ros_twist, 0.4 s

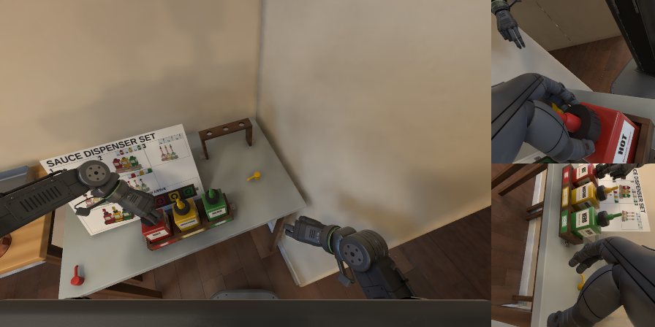R 312 -160 152, 40 -11 -91, 26 97 0, 62, tips 12 2 104, 20 77 105, 5 76 105, -8 34 55, -18 33 50. L 357 296 146, 0 0 -100, 29 96 0, 41, tips 13 -13 104, 20 -66 105, 5 -66 105, -9 -36 47, -18 -35 43. Base. Head 0 55. Camera 123 1 769, 57 0 -82, 0 -100 0

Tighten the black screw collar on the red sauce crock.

right_twist: {linear: {x: 0.000, y: 0.000, z: 0.000}, angular: {x: 0.00, y: 0.00, z: 0.00}}
right_gripper: {position: 0.062}
right_thumb: {thumb_x: 0.000, thumb_y: 0.000, thumb_z: 0.000}
right_index: {index_x: 0.000, index_y: 0.000, index_z: 0.000}
right_middle: {middle_x: 0.000, middle_y: 0.000, middle_z: 0.000}
right_ring: {ring_x: 0.000, ring_y: 0.000, ring_z: 0.000}
right_little: {little_x: 0.000, little_y: 0.000, little_z: 0.000}
left_twist: {linear: {x: -0.001, y: -0.001, z: -0.001}, angular: {x: 0.00, y: 0.00, z: 0.10}}
left_gripper: {position: 0.044}
left_thumb: {thumb_x: 0.002, thumb_y: 0.045, thumb_z: 0.008}
left_index: {index_x: 0.001, index_y: -0.025, index_z: 0.003}
left_middle: {middle_x: -0.002, middle_y: -0.027, middle_z: 0.005}
left_ring: {ring_x: 0.000, ring_y: 0.003, ring_z: 0.000}
left_little: {little_x: 0.000, little_y: 0.000, little_z: 0.000}
cmd_vel: {linear: {x: 0.000, y: 0.000}, angular: {z: 0.000}}
head: {pan: 0.00, tilt: 0.00}
